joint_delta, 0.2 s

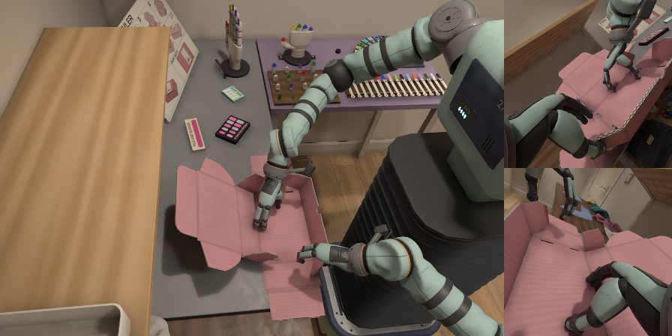R joints 45 30 -54 84 72 -56 19, 477 -20 15, -12 11 -99, 65 76 1, 63, tips 13 2 105, 17 78 106, 4 77 104. L joints 8 39 -35 125 26 -64 60, 402 136 61, 20 -21 -96, -94 25 -25, 42, tips 12 -12 105, 18 -66 105, 3 -66 105. Torso joints 280. Base. Camera 625 476 837, -11 -62 -77, -99 11 5

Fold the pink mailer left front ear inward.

R496497498489502506491502t499499500i500499500m500501501 L548470494479559454514499t501498500i500500500m500500500 B500500500
